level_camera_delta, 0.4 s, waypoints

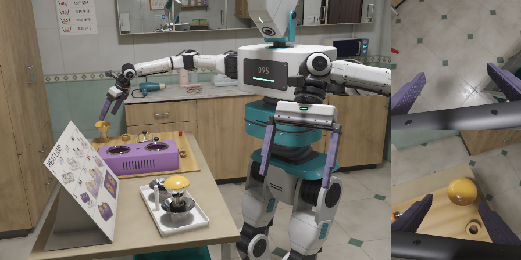R -452 465 1773, -51 84 18, 35 1 94, 96. L 204 355 754, -27 86 -43, -85 0 53, 128. Base. Camera 625, -1 30 95, 100 4 0

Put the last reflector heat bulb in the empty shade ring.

R491518522501497502500 L500500500 B500500500
